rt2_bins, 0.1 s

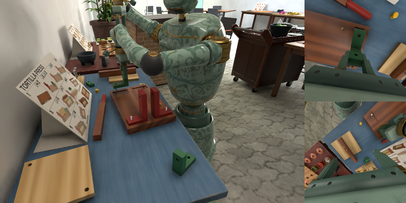R 373 -243 332, 0 0 -100, 57 82 0, 110. L 448 -63 129, 0 -1 -100, -10 -100 1, 35. Base. Camera 731 789 483, -40 -76 -51, -88 48 -3

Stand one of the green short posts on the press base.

0 128 128 128 128 128 128 0 130 128 127 130 129 127 196 128 128 128
